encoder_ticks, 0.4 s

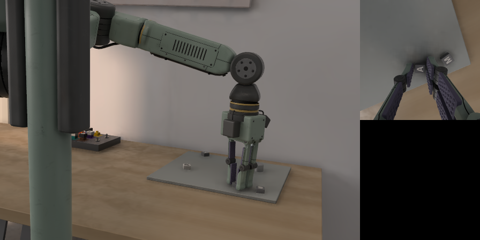R joints -21 103 100 110 81 76 -56, 621 -255 748, 0 0 -100, -51 -86 0, 25. Torso joints 580. Base. Camera -241 -390 1027, 94 30 -18, 32 -95 6
1810,3224,3189,3301,2966,2911,1406,25,580,0,0,2048

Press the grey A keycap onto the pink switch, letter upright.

1810,3225,3189,3302,2967,2911,1406,0,580,0,0,2048
